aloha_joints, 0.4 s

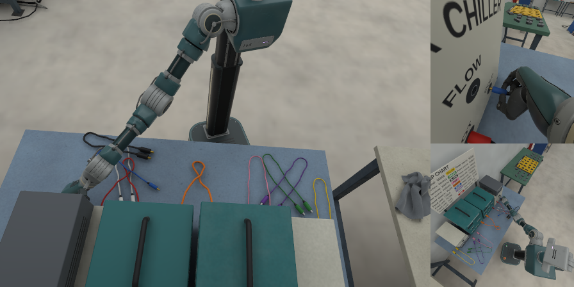R joints 26 41 32 41 -13 -48 84, 447 -779 41, 45 -18 -87, -38 -93 0, 2, tips 15 35 105, 18 57 108, 7 46 63, -10 43 56, -22 42 51. Torso joints 785. Base. Camera 857 -453 1108, -44 21 -87, 30 95 8
[0.450, 0.709, 0.564, 0.720, -0.230, -0.845, 1.473, 0.02, 0.015, 0.035, 0.105, 0.018, 0.057, 0.108, 0.007, 0.046, 0.063, -0.010, 0.043, 0.056, -0.022, 0.042, 0.051, 0.785, 0.000, 0.000, 0.000]

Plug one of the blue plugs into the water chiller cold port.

[0.506, 0.720, 0.536, 0.647, -0.253, -0.813, 1.486, 0.00, 0.020, 0.053, 0.095, 0.023, 0.038, 0.096, 0.007, 0.046, 0.062, -0.010, 0.044, 0.056, -0.022, 0.042, 0.051, 0.785, 0.000, 0.000, 0.000]
